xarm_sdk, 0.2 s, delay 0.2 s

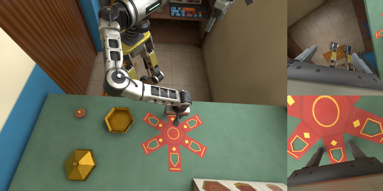R 493 -233 12, 0 0 -100, -76 -65 0, 81. L 364 174 307, 0 0 -100, 0 -100 0, 110. Base. Camera 531 -546 745, -29 36 -89, 73 68 3
right.set_servo_cartesian([493.4, -233.1, 12.0, -180.0, 0.0, -49.7])
right.set_gripper_position(625)
left.set_servo_cartesian([364.1, 173.9, 306.7, 180.0, -0.1, 0.0])
left.set_gripper_position(850)
base.move(0.0, 0.0, 0.0)

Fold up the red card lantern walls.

right.set_servo_cartesian([493.4, -233.1, 10.0, -180.0, -0.1, -49.8])
right.set_gripper_position(403)
left.set_servo_cartesian([364.5, 173.8, 306.7, 180.0, -0.1, 0.0])
